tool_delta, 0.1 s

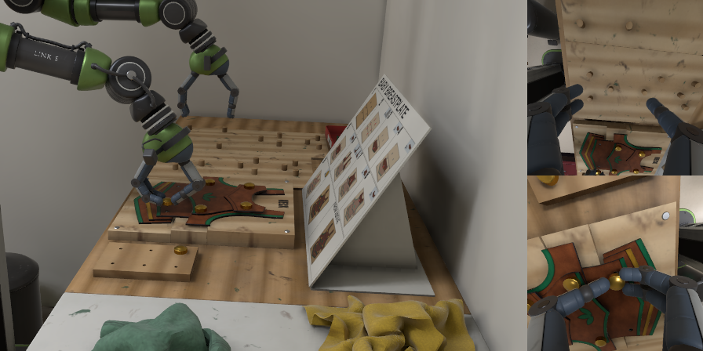R -157 439 1057, 0 100 0, -99 0 17, 13, tips 0 -15 128, 12 14 130, -12 16 130. L -115 349 1423, -1 100 -1, 100 1 -3, 89, tips 0 53 145, 12 -52 147, -12 -53 146. Base. Camera 453, 1 33 94, 100 -4 0

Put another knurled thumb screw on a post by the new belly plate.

R500499509500500500487t500505498i500496497m500493496 L500500500500500500501t500500500i500499500m500500500 B500500500
